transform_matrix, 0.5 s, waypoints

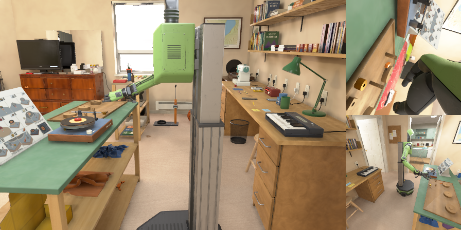R 474 -609 111, 76 -55 -34, 58 81 0, 22, tips 15 21 124, 15 72 125, 6 44 74, -10 40 66. Base. Camera 121 1089 475, -7 -96 -27, -100 7 0
matrix: -0.277 0.582 0.765 0.474 0.201 0.813 -0.546 -0.609 -0.940 0.002 -0.342 0.111; gripper: 0.022; thumb: 0.015 0.021 0.124; index: 0.015 0.072 0.125; middle: 0.006 0.044 0.074; ring: -0.010 0.040 0.066
base: 0.000 0.000 0.000

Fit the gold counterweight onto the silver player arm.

matrix: -0.255 0.691 0.676 0.478 0.240 0.723 -0.648 -0.601 -0.937 -0.003 -0.350 0.064; index: 0.015 0.073 0.125
